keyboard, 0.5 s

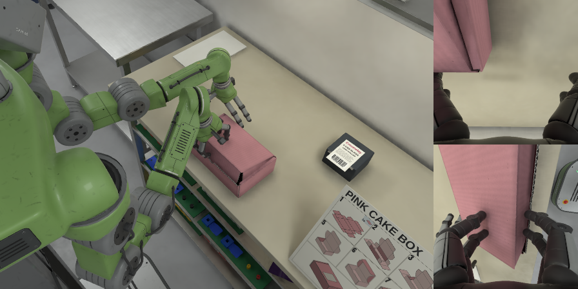R 12 967 754, 22 96 20, -72 30 -62, 63, tips 19 -40 146, 18 39 146, -18 39 147, -18 -40 146. L 62 1023 959, 16 98 13, -64 0 77, 126, tips 18 101 127, 18 -102 129, -18 -101 129, -18 101 129. Base. Camera 1958, 2 79 61, 100 -2 0

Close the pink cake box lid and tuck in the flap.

R> a10 f17 s10 k2 j3 z42 thumb 0 -29 0 index 0 21 0 middle 0 21 0 ring 0 -27 -1 L> index 0 1 1
